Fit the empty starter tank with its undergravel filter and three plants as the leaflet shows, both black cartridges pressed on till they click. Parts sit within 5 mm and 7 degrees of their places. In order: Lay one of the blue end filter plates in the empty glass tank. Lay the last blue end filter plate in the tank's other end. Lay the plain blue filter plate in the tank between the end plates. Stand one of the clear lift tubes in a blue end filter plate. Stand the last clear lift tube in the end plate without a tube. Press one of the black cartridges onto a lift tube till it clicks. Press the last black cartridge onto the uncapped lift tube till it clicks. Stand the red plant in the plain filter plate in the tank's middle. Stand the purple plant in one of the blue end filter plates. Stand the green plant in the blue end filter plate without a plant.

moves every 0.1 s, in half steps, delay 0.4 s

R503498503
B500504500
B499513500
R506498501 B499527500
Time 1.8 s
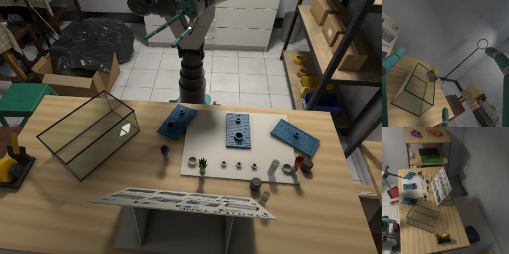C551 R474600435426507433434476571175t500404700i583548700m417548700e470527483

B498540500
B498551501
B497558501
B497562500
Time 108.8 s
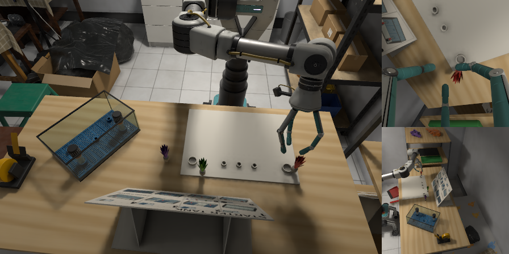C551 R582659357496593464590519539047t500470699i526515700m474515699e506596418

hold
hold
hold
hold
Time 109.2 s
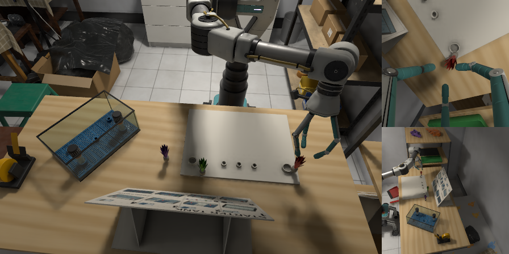C551 R593659354496595468593516534047t500470699i526515700m474515699e516596418

R500498502
R498498501
hold
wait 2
R503520503
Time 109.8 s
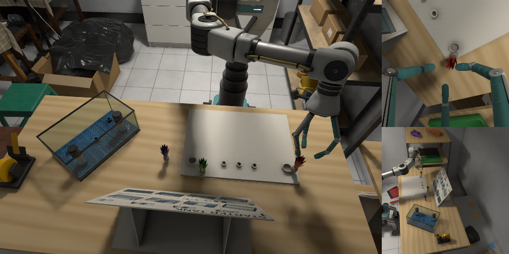C551 R593659354496594467593516534047t500470699i526515700m474515699e516596418

R503544503
R501572502502500500500
R502590500
R502600500
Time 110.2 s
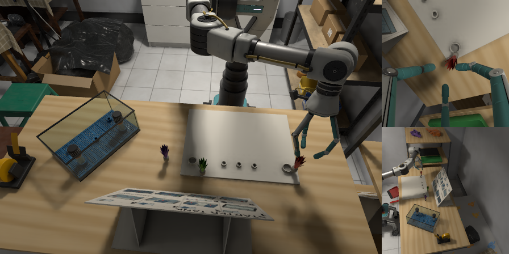C551 R592659354496594467593516534047t500470699i526515700m474515699e516596418

R503600503
R503586503
R501568502
R501542502
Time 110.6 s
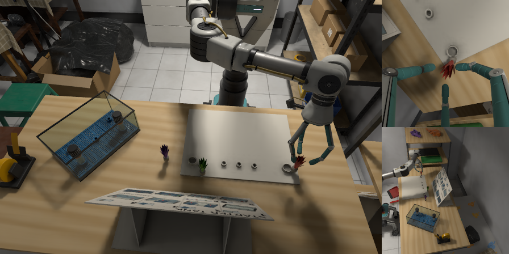C551 R592671353496595468593516534047t500470699i526515700m474515699e515601417

R501520502
hold
hold
hold
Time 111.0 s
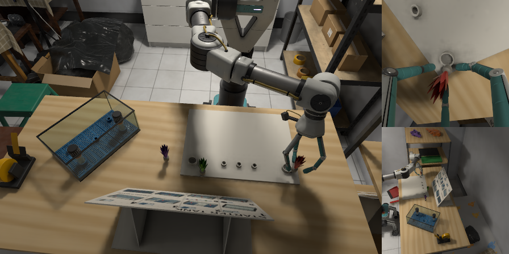C551 R593684354496595468593515534047t500470699i526515700m474515699e515609416

Rt500504500i496497500m504498500
hold
Rt500504500i496497500m504498500
Rt500504500i495497500m504498500
Rt500504500m504498500
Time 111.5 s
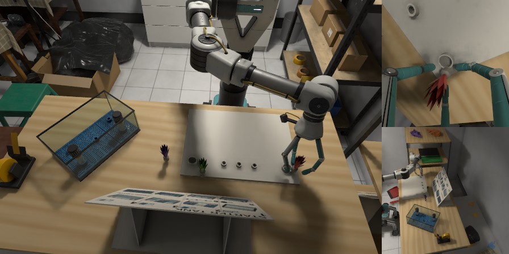C551 R592686354496595468593516534047t500470699i526515700m474515699e515610416

Rt500504500i495498500m504498500
Rt500504500i495498500m504498500
Rt500504500i496497500m504498500
Rt500504500i496497500m504498500
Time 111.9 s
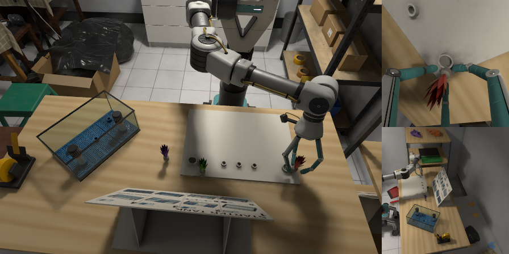C551 R593686354496595468593516534034t500476699i520511700m480512699e515610416

Rt500504500i496497500m504498500
Rt500504500i495498500m504498500
Rt500501500i497499499m502499499
Rt500504498i493496496m507495497
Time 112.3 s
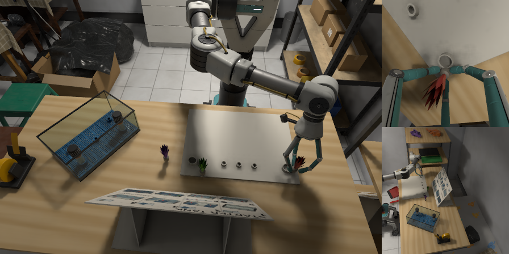C551 R593686354496595468593516534024t500481699i515509700m484510699e515610416

Rt500509497i488493495m512492495
R500488502t500511497i487492495m513492495
R495468503t500510497
R476454507498500501500
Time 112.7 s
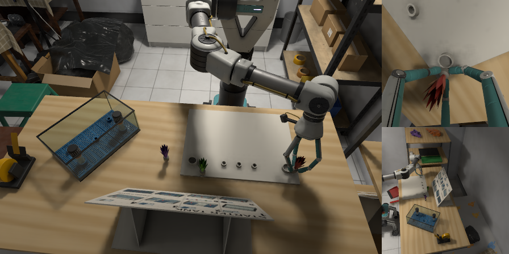C551 R593686354496595468593515534019t500483700i512507700m486509700e515610416

R441450515493500502500
R402454524487500501500e389462508
R367460530485500501500
R346464535484500500500
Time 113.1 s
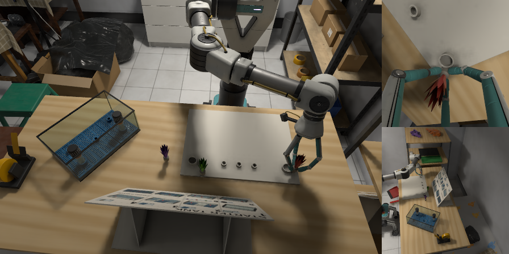C551 R592684354496595468593515534016t500484699i511506699m487508699e515610416

R336466539484500500500
R334464540481500502500
R332466540481500502500e335478571
R333464538483500502500e338484584
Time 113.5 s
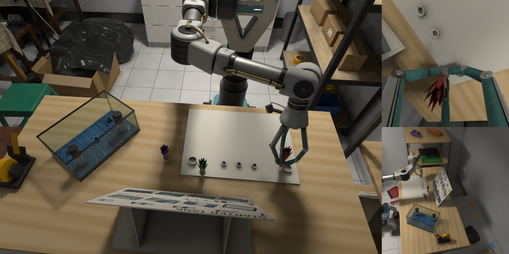C551 R580677356495593463593518533016t500484699i511506699m487508699e500604417

R334466538485500501500e345488597
R334466538487500501500e351496608
R334466538489500502500e360498619
R333466536
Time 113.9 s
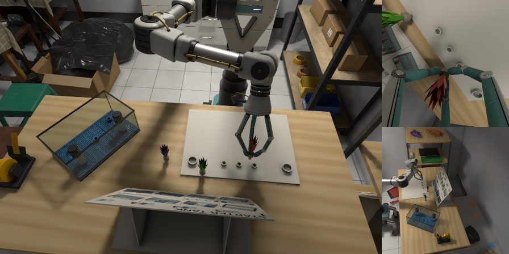C551 R549671361496587452592522531016t500484699i511506699m487508699e472600425

R333464536
R333462534
R335462534502500500500e407516640
R333462534506500501500
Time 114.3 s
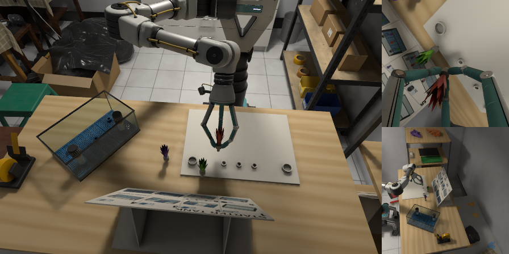C551 R526666366496584446592524530016t500484699i511506699m487508699e448598442

R333462534508500500500
R334462532512500501500m512491495
R334462532515502499500
R334462530518502500500e471512586
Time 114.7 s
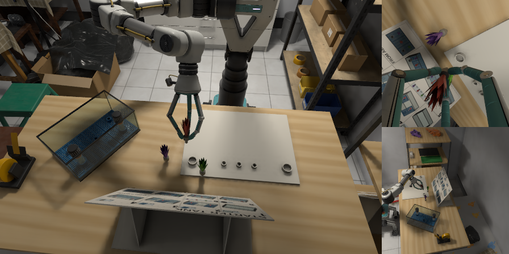C551 R498661371496583445592524530016t500484699i511506699m487508699e430600463

R334460530521502499500e479506571
R332460530523500499500
R334462530525500500500
R334462530525500500500
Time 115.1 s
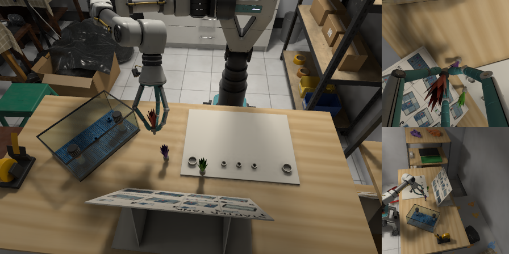C551 R468655377496587451592522531016t500484699i511506699m487508699e421603483

R336464531525500500500
R345474529523500499500
R358492526520500501500
R388516520516500502500
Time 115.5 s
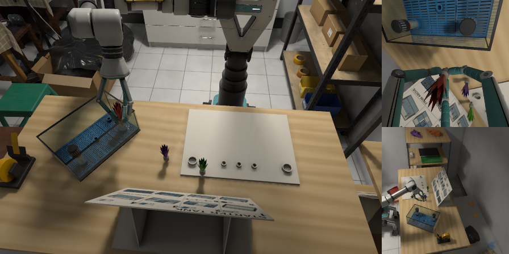C551 R444650382496592461593518533016t500484699i511506699m487508699e418604492

R428536516
R463540510506502501500e498506500
R486528507
Ri489492496
